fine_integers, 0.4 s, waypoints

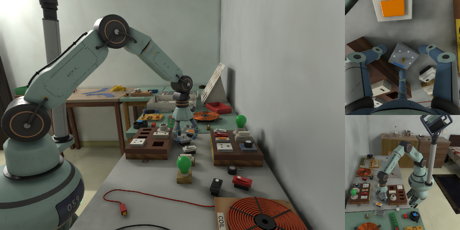R 424 344 35, 0 0 -100, 49 -87 0, 78, tips 0 -47 146, 41 24 146, -40 23 146. Base. Camera 498 -531 416, -13 95 -29, 99 12 -5
42352,34390,3520,30400,7903,-12,7803,0,-4715,14643,4097,2366,14647,-4036,2325,14640,0,0,0

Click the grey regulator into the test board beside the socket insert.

42367,34423,3248,30398,7984,38,7922,0,-4770,14649,4123,2390,14650,-4053,2410,14643,-81,4,3
